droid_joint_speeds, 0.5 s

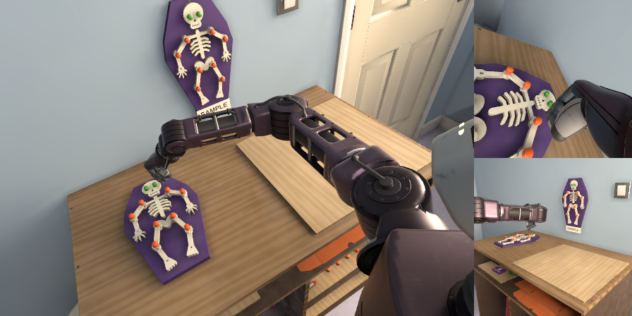R joints 70 68 -71 87 59 -61 40, 563 -401 76, 0 0 -100, 96 -28 1, 0, tips 21 41 70, 14 44 105, 5 37 64, -8 34 59, -19 33 54. Torso joints 604. Base. Camera 219 83 640, 17 -70 -69, -99 -11 -13

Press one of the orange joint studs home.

[-0.16, 0.11, 0.00, 0.22, -0.33, 0.19, 0.44, 1.00, -0.003, -0.003, -0.003, -0.001, -0.007, -0.001, 0.000, 0.000, 0.000, 0.000, 0.000, -0.003, -0.001, 0.001, -0.005, 0.000, 0.000, 0.000, 0.000]
